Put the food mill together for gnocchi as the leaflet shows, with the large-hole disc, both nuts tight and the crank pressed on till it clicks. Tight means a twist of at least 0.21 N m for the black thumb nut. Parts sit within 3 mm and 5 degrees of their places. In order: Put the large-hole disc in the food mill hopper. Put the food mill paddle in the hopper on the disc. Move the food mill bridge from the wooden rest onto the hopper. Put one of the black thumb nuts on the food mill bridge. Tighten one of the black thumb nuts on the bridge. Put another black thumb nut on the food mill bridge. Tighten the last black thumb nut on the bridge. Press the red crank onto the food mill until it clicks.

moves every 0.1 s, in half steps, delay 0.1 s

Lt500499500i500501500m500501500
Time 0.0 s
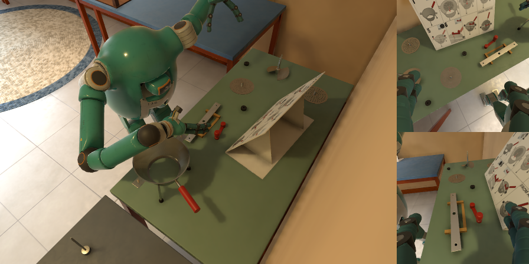C551 R489694422556546569577502436126t500425646i512574647m488574647e395710387 L527655523526584452408507461126t500575645i512426647m488426647e520656606

R491496491498508502500 Lt500491500i500509500m500509500
R477492477495520505500 Lt500488500i500512500m500512500
R458486457489538509500 Lt500489500i500511500m500511500
R444480438486560516500 Lt500492500i500511500m500511500
R437478433487574522500 Lt500493500i500511500m500511500
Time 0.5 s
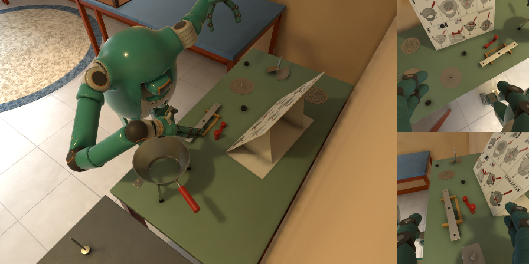C551 R485692416564551558567502425126t500425646i512574647m488574647e387706386 L527656523526584452408507461109t500564646i512438647m488438647e520656606

R438478435487580526500 Lt500494500i500511500m500511500
R444478436492582529500 Lt500494500i500511500m500511500
R446476436495584529500 Lt500494500i500511500m500511500
R444478434500584530500 Lt500493500i500511500m500511500
R441478431504584530500 Lt500492500i500511500m500511500
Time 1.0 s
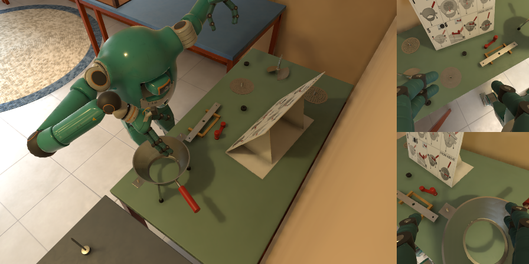C551 R468686396568573495491501400126t500425646i512574647m488574647e364682386 L527655523526584452408507461080t500553646i512456647m488456647e520656606

R438476423507576527500 Lt500491500i500512500m500512500
R435474417507562521500 Lt500491500i500512500m500512500
R433476416506540513500 Lt500491500i500512500m500512500
R434478420503518508500 Lt500490500i500512500m500512500
R444484436 Lt500488500i500506500m500506500
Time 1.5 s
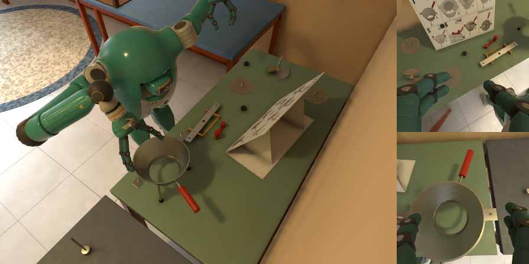C551 R450680374543585469441500420126t500425646i512574647m488574647e361668388 L527656523526584453408507461050t500540646i512473647m488473647e520656606

R462488456 Lt500488500i500505500m500505500
R481494474 Lt500487500
Lt500495499i500506499m500506499
R500500498 Lt500488496i500511497m500511497
Lt500497500i500499500m500499500
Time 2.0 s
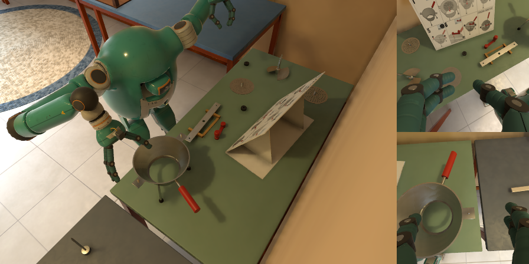C551 R443678365542585469440500420126t500425646i512574647m488574647e354665392 L527655523526584452408507461028t500524646i512480647m488480647e520656606

Li500496501m500496501
B502501495
Lt500501500 B508503481
B515505464
B521507448
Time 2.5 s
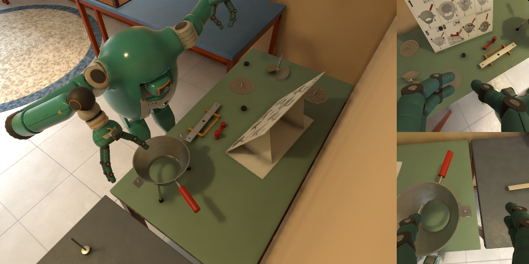C551 R439677364541585467437500422126t500425646i512574647m488574647e352665393 L528655519525584451407507465025t500521646i512480647m488480647e524656604

B525509439
B527509436
B526508439
B522507448
B515505462
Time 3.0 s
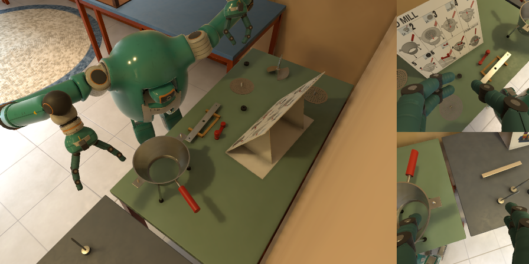C551 R420678357534585459423500436126t500425646i512574647m488574647e339665404 L539656491514584448401507484025t500522645i512479647m488479647e552656573

B508503480
hold
hold
hold
hold
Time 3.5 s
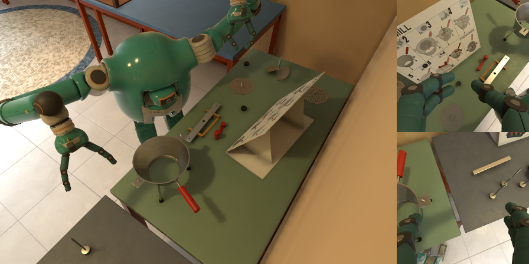C551 R412678356531585457419500442126t500425646i512574647m488574647e335665408 L540655480510584447401507491025t500522645i512479647m488479647e560656561

hold
hold
hold
L519500504500496500500
L543500507500490500500
L570500513500480502500
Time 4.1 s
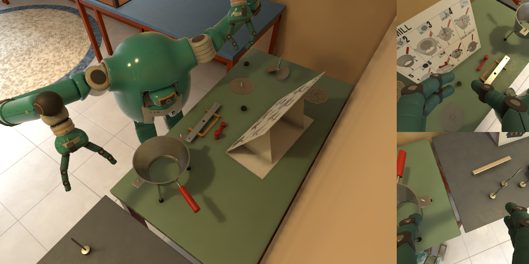C551 R412678356530585457419500442126t500425646i512574647m488574647e336665408 L540655480511584447401507491025t500522645i512479647m488479647e559656562

L589502517498472502500
L601504520498466502500
L607508519498462500500
L607516519500458500500
L607526519500454500500
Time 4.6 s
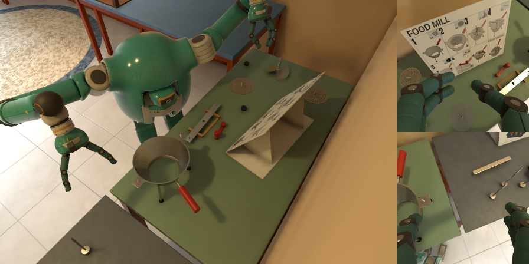C551 R412678356531585457419500442126t500425646i512574647m488574647e336665408 L566657485522584450406504465025t500522645i512479647m488479647e553659569

L605536517498452500500e487504512
L601544518496452500500e502518504
L595554517496454500500e502516502
L591564515498452500500e495504505
L584572512498454500500e493496505
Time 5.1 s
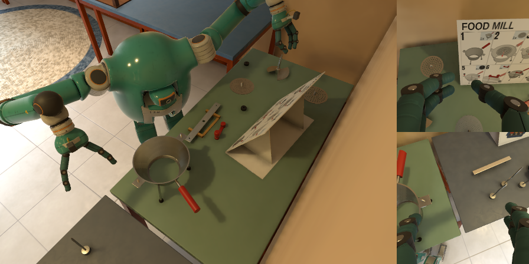C551 R412678356531585457419500442126t500425646i512574647m488574647e335665408 L591665490538584461426502433025t500522645i512479647m488479647e551661571

L578578511498456498500e496494502
L574584511498460498500e500494500
L570588510498466498500e503494494
L570588510498474498500
L570590510498482498500
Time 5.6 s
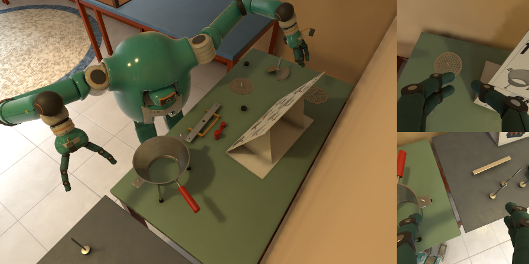C551 R412678356530585457419500442126t500425646i512574647m488574647e336665408 L614689494550584478459501409025t500522645i512479647m488479647e550659571

L568588510498490500500
L568588510
L563584508
L557576507500500498500
L543558505
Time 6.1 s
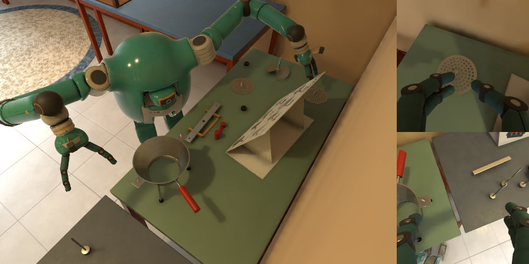C551 R412678356531585457419500442126t500425646i512574647m488574647e336665408 L630710498551584482467500406025t500522645i512479647m488479647e555658567

L529538505
L514518502
hold
hold
hold
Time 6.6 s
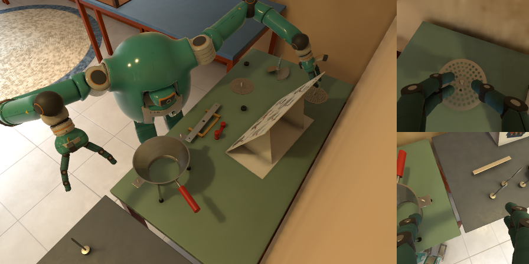C551 R412678355530585457419500442126t500425646i512574647m488574647e336665408 L639721499552584482467500406025t500522645i512479647m488479647e558658564

L502506498503500510500
L506512497507500521500
L511520495510500535500
L513528492516500544500
L513532490518502550500
L513532490516502550500
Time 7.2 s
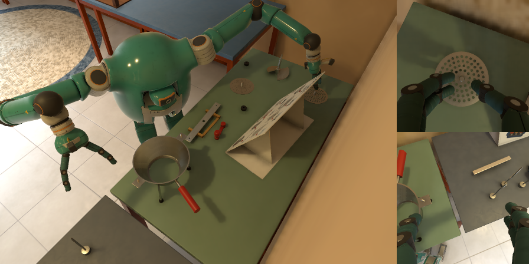C551 R412678356530585457419500442126t500425646i512574647m488574647e336665408 L640725499535593488467500405025t500522645i512479647m488479647e566657553

L511534493513500541500
L509536495509500527500
L506532499
L502526502t500496500i500505500m500505500
L500514502500498500500t500495500i500506500m500506500
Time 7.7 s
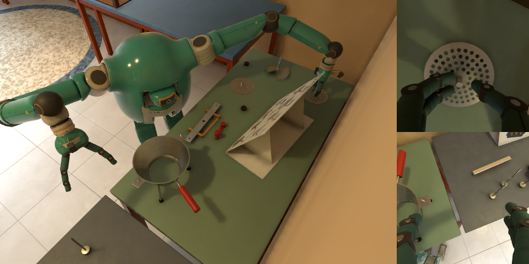C551 R412678355530585457419500442126t500425646i512574647m488574647e336665408 L642735497500600500467500406025t500522645i512479647m488479647e577659531

hold
Lt500495500i500506499m500506499
Lt500495500i500506499m500506499
Li500505500m500505500
Lt500495500i500505500m500505500
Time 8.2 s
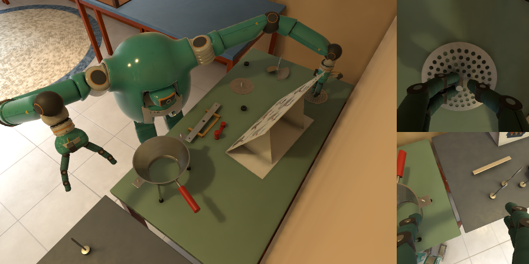C551 R412678355530585457419500442126t500425646i512574647m488574647e336665408 L642737498500600500467500405010t500514645i512487646m488487646e577659530

Lt500495500i500505500m500505500
Lt500495500i500505500m500505500
Lt500499499i500501499m500501499
Lt500496498i500503498m500503498
Lt500493496i500505497m500506497
hold
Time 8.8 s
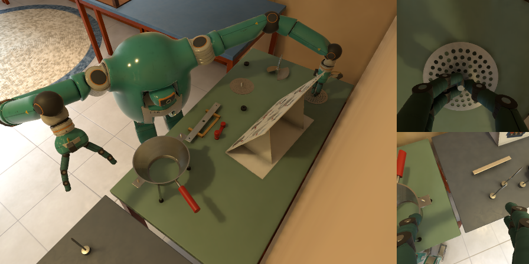C551 R412678355530585457419500442126t500425646i512574647m488574647e336665408 L642737498500600500468500405002t500510645i512492647m488491647e577659530

Li500505498
hold
hold
L500478500500502500500
L500452500500504500500
L498424502500508500500
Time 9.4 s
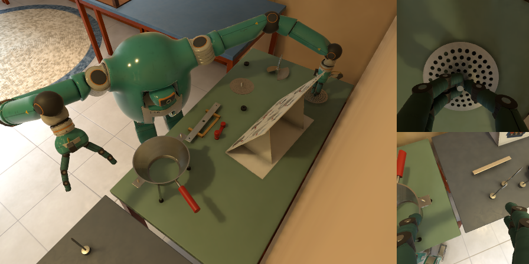C551 R412678355530585457419500442126t500425646i512574647m488574647e336665408 L642736498500600500467500405000t500509645i512493646m488492646e577659531

L498402502500512500500
L498388500500514500500
L496384500500516500500
L482388498500520500500
L465394494500520502500
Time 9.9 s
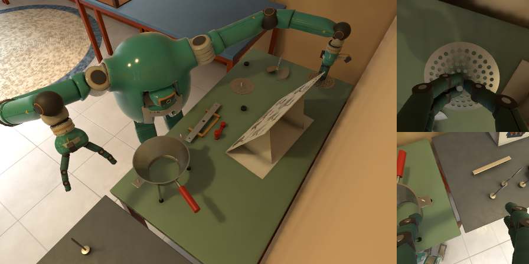C551 R412678355530585457419500442126t500425646i512574647m488574647e336665408 L642709498500600499457500410000t500509644i512493646m488492646e576656533

L440408491502520502500
L418426488502522500500e487508542
L400448486500522500500
L389466481500524500500
L385482482502524502500e476500547
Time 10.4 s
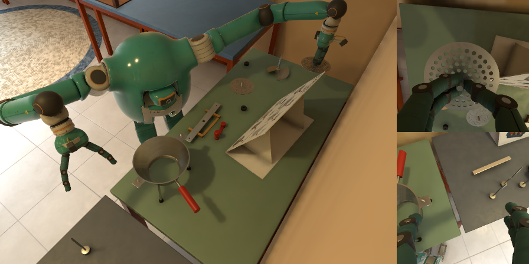C551 R412678355530585457419500442126t500425646i512574647m488574647e336665408 L625687495501600499440500420000t500509644i512493646m488492646e573657542

L383490480500524502500e471488546
L381498480500526502500e469478542
L381500480500526502500e466470536
L380502478500526502500e465466528
L382502478500526504500e476476519
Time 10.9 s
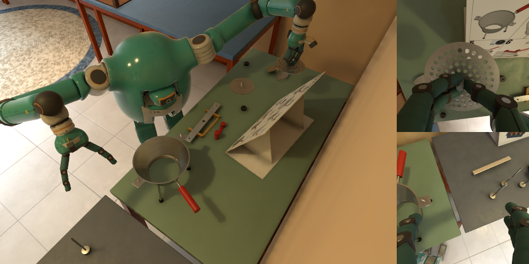C551 R412678356530585457419500442126t500425646i512574647m488574647e336665408 L594684490502600500424501435000t500509644i512493646m488492646e565653554

L382502478500526504500
L382502478500528504500
L380504477500528504500
L382502474499528504500
L383502468499528504500
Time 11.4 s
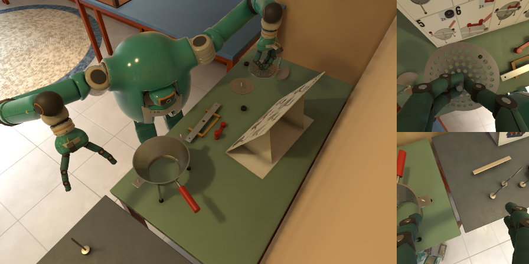C551 R412678356530585457419500442126t500425646i512574647m488574647e336665408 L563684484502600500410502456000t500509644i512493646m488492646e562650555

L386502462500528504500
L389504453500528504500
L393504447500528504500
L398502438500526504500e546502333
L401500430500526504500e524494320
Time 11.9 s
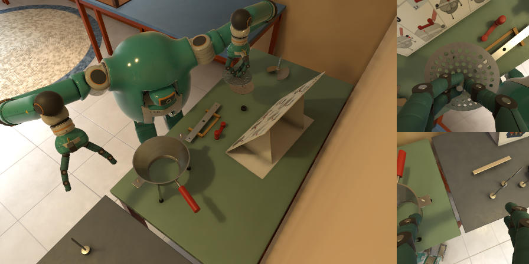C551 R412678356530585457419500442126t500425646i512574647m488574647e336665408 L534684474501600499402501481000t500509644i512493646m488492646e574650532

L408500421502526502500e500488321
L415500416502528502500e482490335
L422500411500526502500
L426498408498526502500
L430500406498526502500e446492388
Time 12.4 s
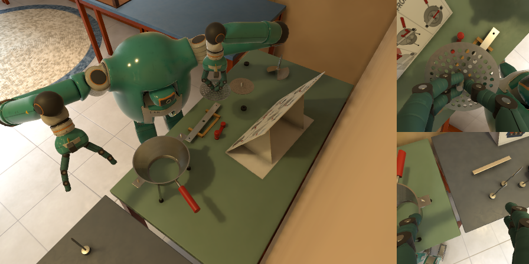C551 R412678355530585457419500442126t500425646i512574647m488574647e336665408 L512684455501600500400501503000t500509644i512493646m488492646e573648486

L432500404500524502500e442484408
L432500404500524502500e435484415
L432500404498524502500e435484427
L431498402498524502500e429482434
L433498401498522502500e421490433
